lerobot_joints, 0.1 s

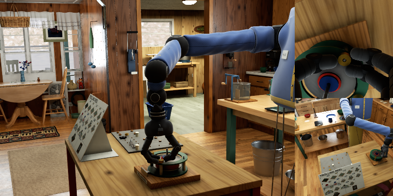R joints 88 2 -102 73 -78 4 170, 797 168 930, -5 1 -100, 99 -14 -5, 16, tips 0 -22 158, 15 20 161, -15 13 157. Torso joints 799. Base. Camera 1013 1394 1396, -13 -98 -17, -99 14 -3
{"j1.pos": 88.0, "j2.pos": 1.9, "j3.pos": -101.6, "j4.pos": 73.2, "j5.pos": -78.3, "j6.pos": 3.9, "j7.pos": 169.6, "grip.pos": 11, "thumb_x.pos": 0.0, "thumb_y.pos": -22.2, "thumb_z.pos": 157.7, "index_x.pos": 15.2, "index_y.pos": 20.0, "index_z.pos": 161.4, "middle_x.pos": -15.2, "middle_y.pos": 13.1, "middle_z.pos": 157.2, "t1.pos": 798.9, "forward.pos": 0.0, "left.pos": 0.0, "turn_left.pos": 0.0}

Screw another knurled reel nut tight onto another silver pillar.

{"j1.pos": 88.1, "j2.pos": 1.7, "j3.pos": -101.6, "j4.pos": 73.0, "j5.pos": -78.4, "j6.pos": 3.9, "j7.pos": 169.8, "grip.pos": 16, "thumb_x.pos": 0.0, "thumb_y.pos": -22.2, "thumb_z.pos": 158.7, "index_x.pos": 15.2, "index_y.pos": 21.5, "index_z.pos": 160.3, "middle_x.pos": -15.2, "middle_y.pos": 25.1, "middle_z.pos": 161.2, "t1.pos": 798.9, "forward.pos": 0.0, "left.pos": 0.0, "turn_left.pos": 0.0}
